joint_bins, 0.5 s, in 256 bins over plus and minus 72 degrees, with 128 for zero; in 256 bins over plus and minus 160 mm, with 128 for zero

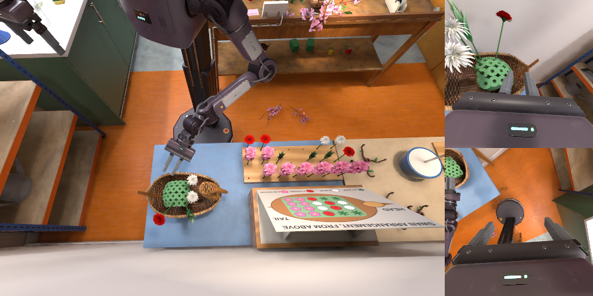R joints -17 146 48 112 -79 54 151, 401 -192 536, 0 0 -100, 0 -100 0, 110. L joints -12 36 -25 110 11 -24 50, 538 195 170, 90 -16 -42, -2 -95 32, 24. Torso joints 921. Base. Camera 659 493 960, -34 -16 -92, -39 92 -2

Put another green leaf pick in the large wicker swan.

128 128 128 128 128 128 128 255 91 138 130 126 158 186 122 57 129 128 128 128
